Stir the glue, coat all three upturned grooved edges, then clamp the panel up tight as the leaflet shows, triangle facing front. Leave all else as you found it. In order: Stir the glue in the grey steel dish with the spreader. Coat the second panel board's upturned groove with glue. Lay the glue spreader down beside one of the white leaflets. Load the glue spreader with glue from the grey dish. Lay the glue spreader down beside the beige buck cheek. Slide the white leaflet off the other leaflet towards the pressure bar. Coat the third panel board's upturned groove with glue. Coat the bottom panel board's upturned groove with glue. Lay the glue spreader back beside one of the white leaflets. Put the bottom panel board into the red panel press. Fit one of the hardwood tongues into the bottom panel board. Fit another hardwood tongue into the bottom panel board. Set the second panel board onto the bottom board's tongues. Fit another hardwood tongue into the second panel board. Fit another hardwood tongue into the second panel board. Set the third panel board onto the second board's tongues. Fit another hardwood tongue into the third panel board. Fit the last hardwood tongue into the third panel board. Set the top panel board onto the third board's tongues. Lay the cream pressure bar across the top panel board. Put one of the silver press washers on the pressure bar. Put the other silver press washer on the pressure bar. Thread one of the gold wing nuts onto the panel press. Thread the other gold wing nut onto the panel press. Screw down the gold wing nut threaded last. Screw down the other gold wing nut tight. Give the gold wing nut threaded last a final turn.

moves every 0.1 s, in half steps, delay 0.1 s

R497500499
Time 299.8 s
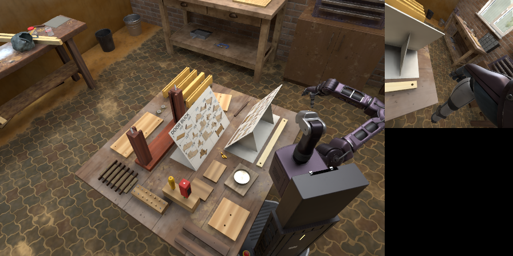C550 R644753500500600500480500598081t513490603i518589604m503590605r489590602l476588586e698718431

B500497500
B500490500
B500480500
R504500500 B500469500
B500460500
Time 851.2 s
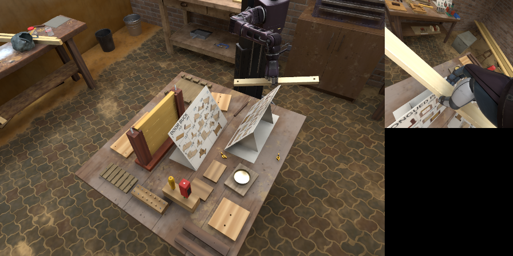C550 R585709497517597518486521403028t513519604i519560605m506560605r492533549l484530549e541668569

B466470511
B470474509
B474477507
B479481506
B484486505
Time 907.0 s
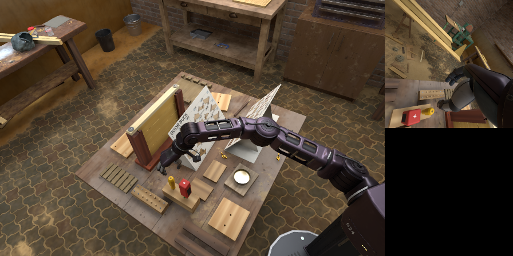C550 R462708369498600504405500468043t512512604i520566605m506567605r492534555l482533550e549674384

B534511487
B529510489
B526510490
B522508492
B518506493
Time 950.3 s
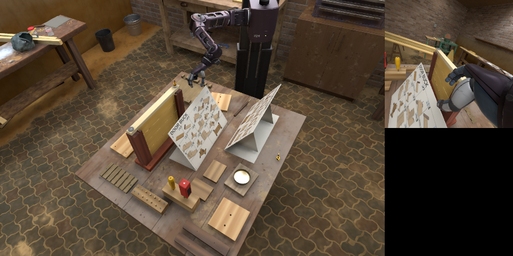C550 R488717504490589456405479479043t513512604i520567605m506567605r492534555l482533550e493676593

B502505498
B504511496
B505517494
B507522492
B509528490
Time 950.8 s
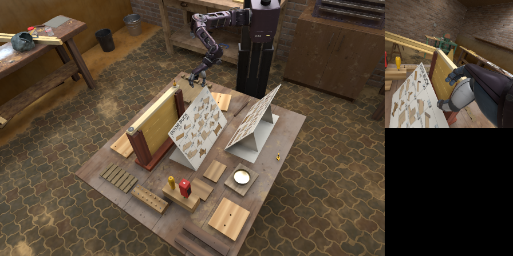C550 R491717504490589456404479480043t513512604i520567605m506567605r492534555l482533550e499675592

B511533488
B512538487
B514543485
B515547484
B517552482
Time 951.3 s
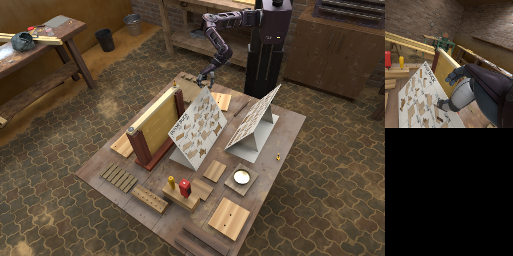C550 R504717501488589456403479485043t513512604i520567605m506567605r492534555l482533550e517675589

B518555480
B520559479
B521563478
B522565477
B522567476
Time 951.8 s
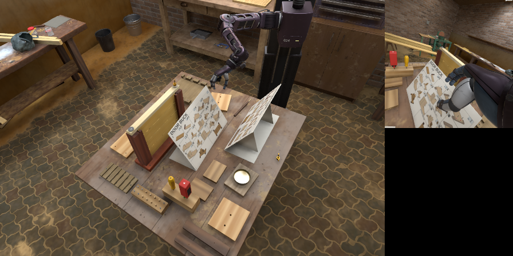C550 R520717497485589457403479491043t513512604i520567605m506567605r492534555l482533550e537676584

B523569476
B523571475
B524570475
B524572474
B524571475
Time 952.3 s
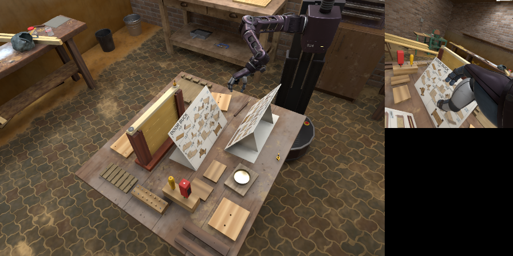C550 R545717488481589459402479501043t513512604i520567605m506567605r492534555l482533550e573676572

B523571475
B523570475
B523568476
B523566477
B522564477
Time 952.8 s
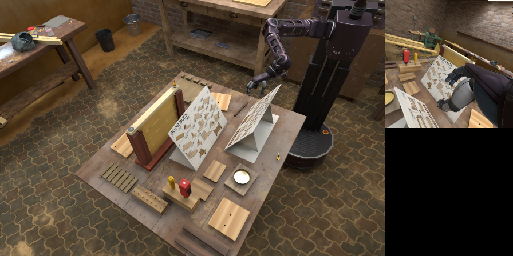C550 R566717477477589461403479510043t513512604i520567605m506567605r492534555l482533550e602676559

B520561478
B519558480
B518554481
B516550482
B515546484
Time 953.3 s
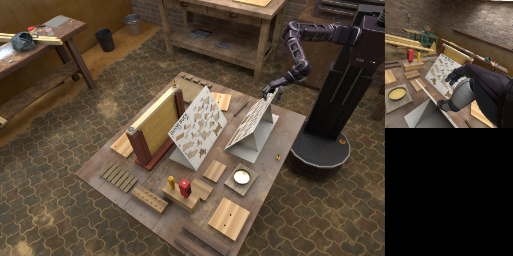C550 R583717467474589463404479518043t513512604i520567605m506567605r492534555l482533550e624676546

B513542486
B512537487
B510532489
B509526490
B507521492
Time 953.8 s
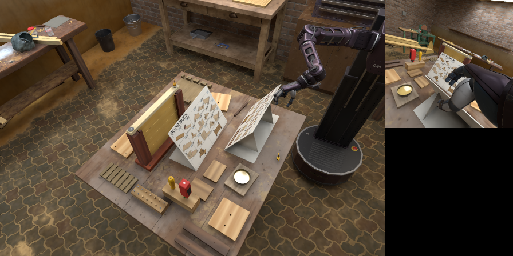C550 R593717460472589464405479522043t513512604i520567605m506567605r492534555l482533550e636676538

B505515495
B503509497
B502504498
B509504496
B522507492
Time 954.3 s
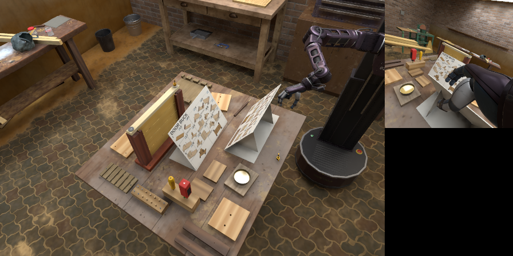C550 R596717458472589465405479524043t513512604i520567605m506567605r492534555l482533550e641676534

B537511487
B545513485
B545513485
B538511487
B524507491
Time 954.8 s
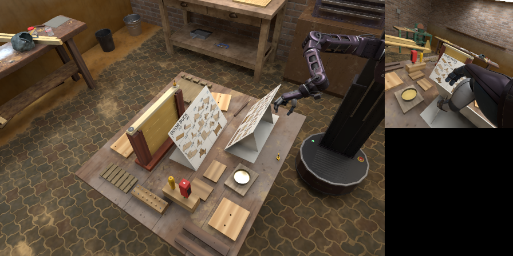C550 R589718445470589466406479528043t513512604i520567605m506567605r492534555l482533550e636676522

hold
hold
hold
hold
hold
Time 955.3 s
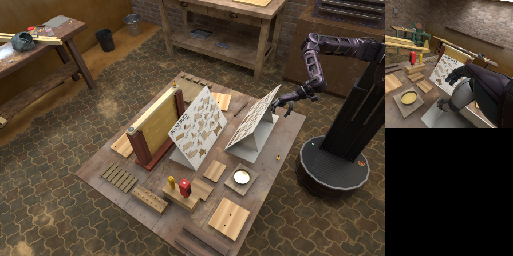C550 R586717445470589466407479530043t513512604i520567605m506567605r492534555l482533550e634676518

hold
hold
hold
hold
hold
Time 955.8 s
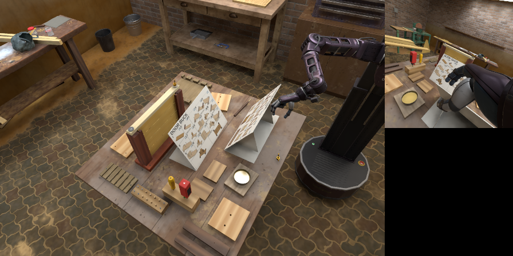C550 R586717443470589466407479529043t513512604i520567605m506567605r492534555l482533550e634676518

hold
R510542498505500496500
R517584495512498491500
R521610494514498488500
R521610494514498488500e498530464
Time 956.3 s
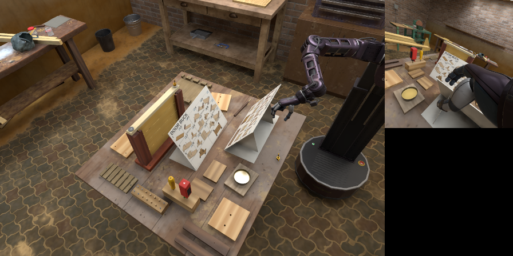C550 R587728443473592471406482528043t513512604i520567605m506567605r492534555l482533550e634680514

R523610493514498488500
R524608495514498488500
R522608496514498488500
R522610496514498488500
R521610494514498488500e511548452
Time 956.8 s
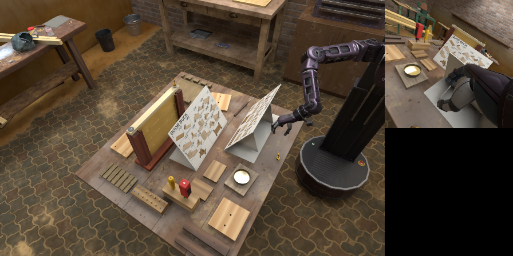C550 R593756442484597483404489524043t513512604i520567605m506567605r492534555l482533550e634691504

R523608493514498488500e515550446
R523608493514498488500
R521608494514498488500
R521608494514498488500
R522602496513498488500
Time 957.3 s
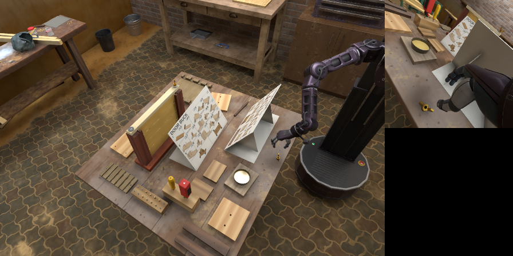C550 R598784440495600495402497522043t513512604i520567605m506567605r492534555l482533550e640706491

R516566498508498493500
R508526499
hold
hold
hold
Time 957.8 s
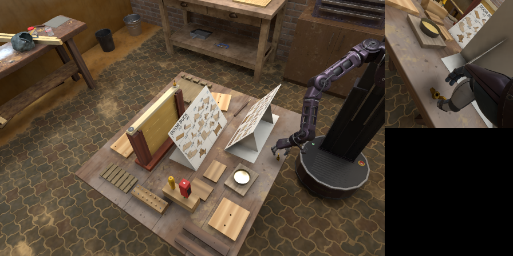C550 R600796440500600500402500521043t513512604i520567605m506567605r492534555l482533550e644713487

hold
hold
R500496500
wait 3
R504512500
R504528500
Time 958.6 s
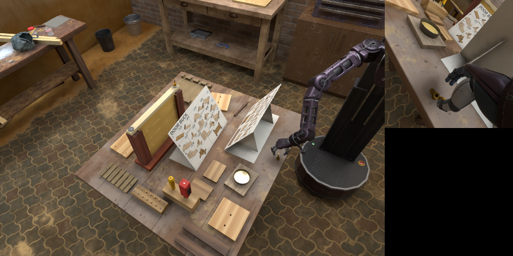C550 R600796440500600500402500521043t513512604i520567605m506567605r492534555l482533550e644713487

R504532500
R504526500
R503522501
R503522501
R502522499
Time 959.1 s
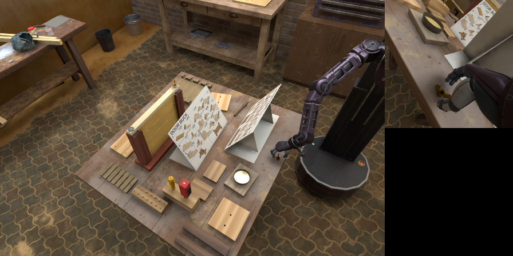C550 R600802440500600500402500521043t513512604i520567605m506567605r492534555l482533550e647719485

R502520499
R503512501
hold
hold
hold
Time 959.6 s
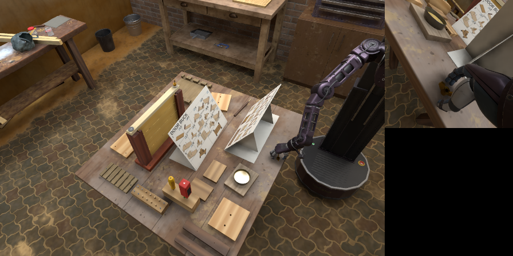C550 R600807440500600500402500521043t513512604i520567605m506567605r492534555l482533550e650722484

hold
Rt500505500i500495500m500495500
hold
Rt500505500i500495500m500495500
Rt500504500i500494500m500495500
Rt500504500i500494500m500495500
Ri500494500m500495500
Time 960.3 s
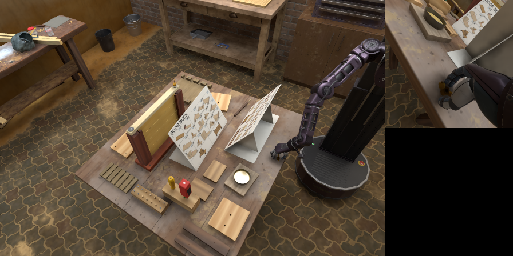C550 R600807440500600500402500521032t513517604i520561606m506561605r492534555l482533550e649722484

Rt499504500i500494500m500495500
Ri500494500m500495500
Rt500504500i500494500m500495500
Rt500504500i500494500m500495500
Rt500504500m500495500
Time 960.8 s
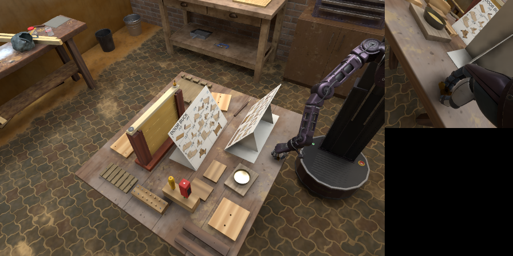C550 R600807440500600500402500521017t513522604i520551606m506553605r492534555l482533550e649722484

Rt500504500m500496500
Rt500503499i499497499m499499499
Rt501508498i498494498m499497498r500500499l500500499
Rt501514496i498492497m499495497r500500497l501500498
Rt502515495m500494497
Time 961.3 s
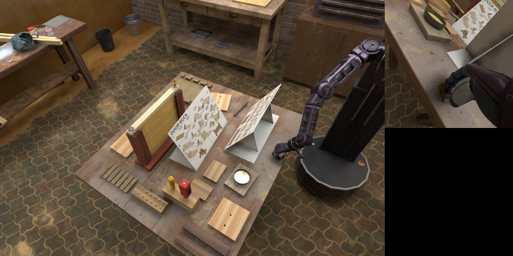C550 R600807440500600500402500521011t512525604i520548606m505550605r492534555l482533549e649722484

Rt502513496m500494498l501500498
Rt501509497i499494498m500495498r500500498l500500498
Rr500500498l500500498
Rm500495498r500500498l500500498
Rr500500498l500500498
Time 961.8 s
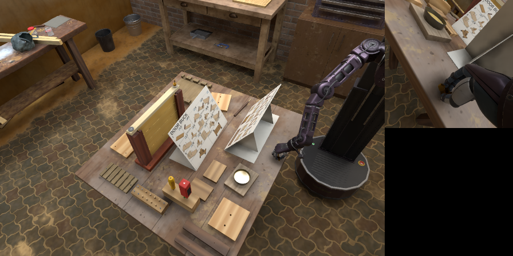C550 R600807440500600500402500521010t512525604i520547605m505549605r492533551l483533546e649722484

Rl501499501
hold
hold
Rt502510497l501499502
hold
hold
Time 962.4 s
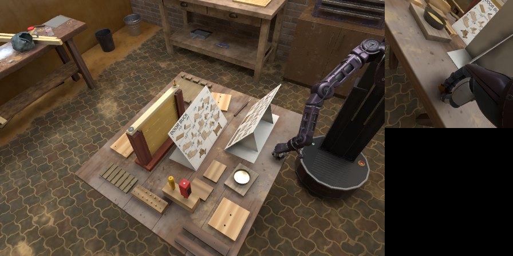C550 R600807440500600500402500521010t512525604i520547605m506549605r492533550l483531547e649722484

hold
hold
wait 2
R502476499e486474503
R502452499e472454511
R502432499500496500500e464438523
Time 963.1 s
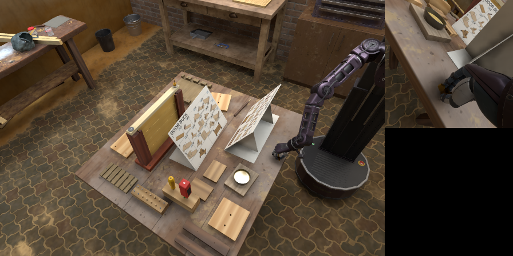C550 R600804439500600500402500521010t513525604i520547605m506549605r492533550l483531548e647718485

R502424499500490500500e464436529
R500408496500480500500e462428535
R499396492500474500500e465422542
R499388492500470500500
R499386492500470500500
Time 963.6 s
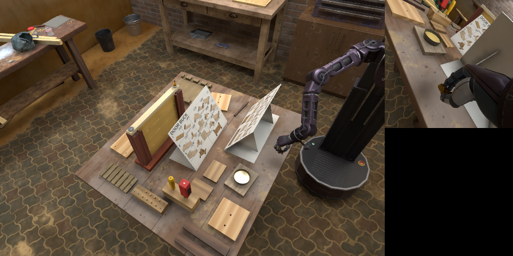C550 R600782438499600499400499507010t513525604i520547605m506549605r492533550l483531548e638700494

R499386492500468500500
R499386492500470500500e487438542
R499386492500470500500e492438544
R499388492500470500500e495446541
R499386492500468500500e498448538
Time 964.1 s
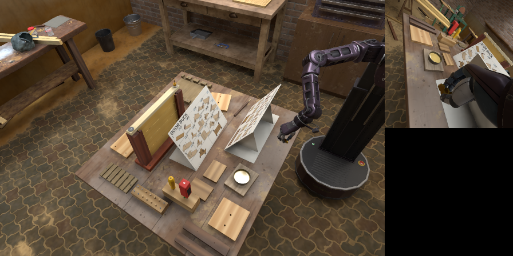C550 R599757436499600499402499483010t513525604i520547605m506549605r492533550l483531548e635687503

R499388492500470500500
R499388492498470501500
R499388492498470501500
R499386492500470500500
R499386492500470500500e508460510
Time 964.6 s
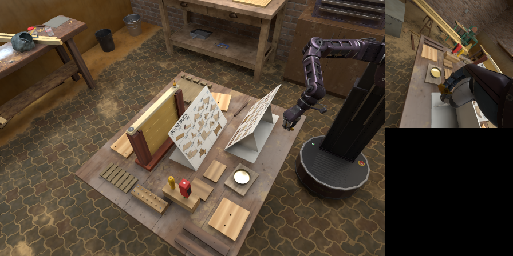C550 R598726434499600498411498455010t513525604i520547605m506549605r492533550l483531548e635674512

R498384490500468500500
R501392491499470503500
R502430495500482500500
R502472499500492500500
R502496499
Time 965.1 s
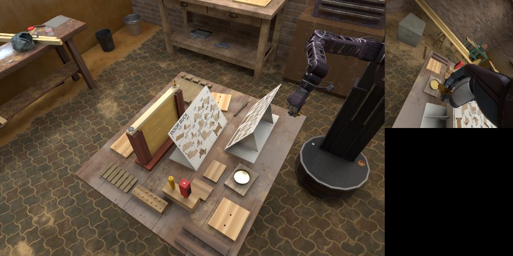C550 R597703432499600498423498437010t513525604i520547605m506549605r492533550l483531548e637668512

hold
hold
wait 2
R505500502
hold
hold
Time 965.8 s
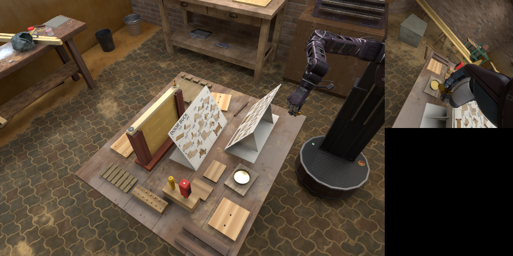C550 R597704432499600498423498436010t513525604i520547605m506549605r492533550l483531548e637668512

hold
B498498501
B492493504
B482486508
B473479513
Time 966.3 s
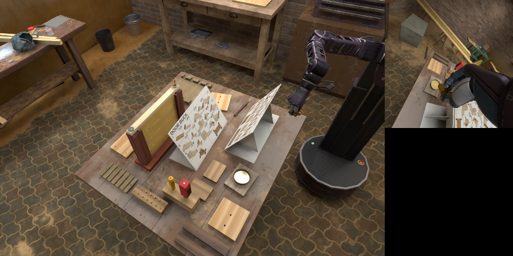C550 R597704433499600498423498436010t513525604i520547605m506549605r492533550l483531548e637668514

B465472517
B459467519
B454463522
B451460524
B449458525
